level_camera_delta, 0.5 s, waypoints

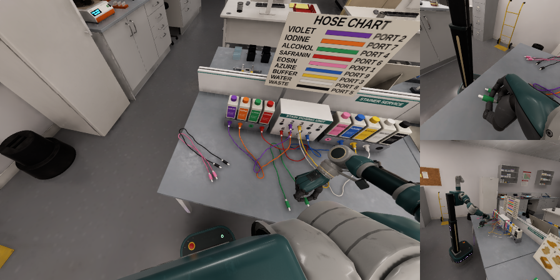R 381 648 136, 6 89 -45, -100 2 -9, 2, tips 18 34 106, 18 58 107, 7 45 63, -10 42 56, -22 42 51. Base. Head -15 56. Camera 1515, 0 83 56, 100 0 0

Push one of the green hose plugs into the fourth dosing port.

R514476537499564494498t501508496i501494497m500500500r500500500l501499501 B500500500
